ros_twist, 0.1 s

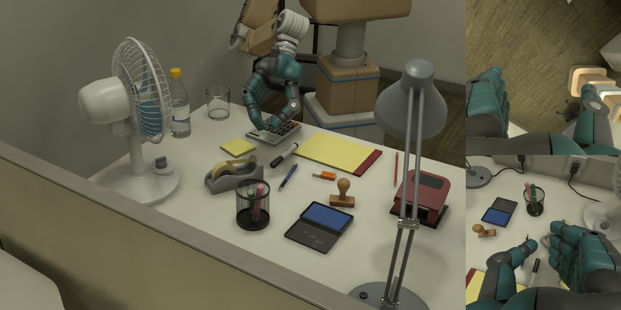R 536 -431 163, 58 -39 -72, -52 -85 5, 24, tips 0 -26 180, 43 24 183, 14 24 183, -14 24 183, -43 24 183. L 467 701 420, 3 0 -100, 0 -100 0, 156, tips 0 97 180, 43 -93 183, 14 -93 183, -14 -93 183, -43 -93 183. Camera 1710 -717 815, -84 14 -53, 18 98 -3

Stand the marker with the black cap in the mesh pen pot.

right_twist: {linear: {x: -0.134, y: 0.093, z: -0.088}, angular: {x: 0.81, y: 0.78, z: -0.31}}
right_gripper: {position: 0.025}
right_thumb: {thumb_x: 0.000, thumb_y: 0.000, thumb_z: 0.000}
right_index: {index_x: 0.000, index_y: 0.000, index_z: 0.000}
right_middle: {middle_x: 0.000, middle_y: 0.000, middle_z: 0.000}
right_ring: {ring_x: 0.000, ring_y: 0.000, ring_z: 0.000}
right_little: {little_x: 0.000, little_y: 0.000, little_z: 0.000}
left_twist: {linear: {x: 0.000, y: 0.000, z: 0.000}, angular: {x: 0.00, y: 0.00, z: 0.00}}
left_gripper: {position: 0.156}
left_thumb: {thumb_x: 0.000, thumb_y: 0.000, thumb_z: 0.000}
left_index: {index_x: 0.000, index_y: 0.000, index_z: 0.000}
left_middle: {middle_x: 0.000, middle_y: 0.000, middle_z: 0.000}
left_ring: {ring_x: 0.000, ring_y: 0.000, ring_z: 0.000}
left_little: {little_x: 0.000, little_y: 0.000, little_z: 0.000}
